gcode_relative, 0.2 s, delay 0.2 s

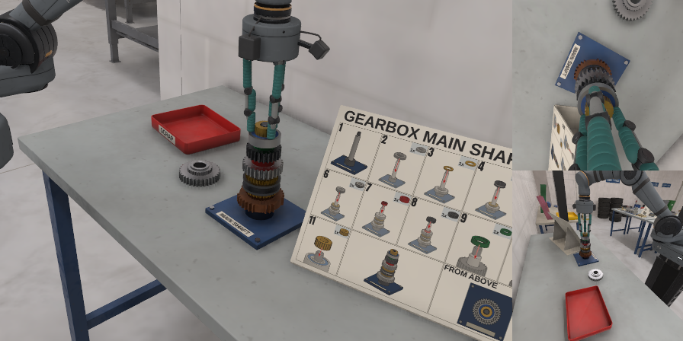R 529 -324 209, 1 0 -100, 34 94 0, 38. Camera -102 -951 614, 61 62 -49, 73 -68 5

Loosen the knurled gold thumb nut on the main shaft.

G91 G1 X0.0 Y0.0 Z-0.9 A0.0 B0.2 C25.7 S0.0
